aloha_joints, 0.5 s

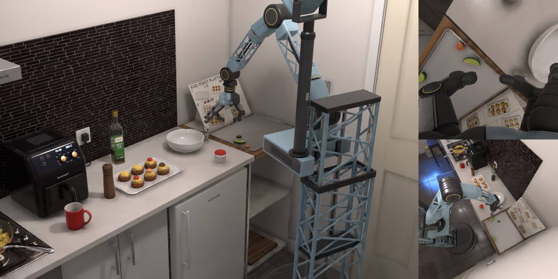R joints -4 35 9 110 -9 35 -43, 673 121 150, 1 0 -100, 47 88 1, 43, tips 0 -34 158, 30 124 157, 0 32 160, -30 125 157. Torso joints 653. Camera -1778 1578 1354, 80 -43 -42, -48 -88 0
[-0.068, 0.614, 0.160, 1.917, -0.156, 0.613, -0.755, 0.28, 0.000, -0.034, 0.158, 0.030, 0.124, 0.157, 0.000, 0.032, 0.160, -0.030, 0.125, 0.157, 0.653]

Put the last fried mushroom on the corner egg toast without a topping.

[0.012, 0.685, 0.065, 1.838, -0.079, 0.611, -0.619, 0.29, 0.000, -0.035, 0.158, 0.030, 0.125, 0.157, 0.000, 0.033, 0.160, -0.030, 0.124, 0.157, 0.653]
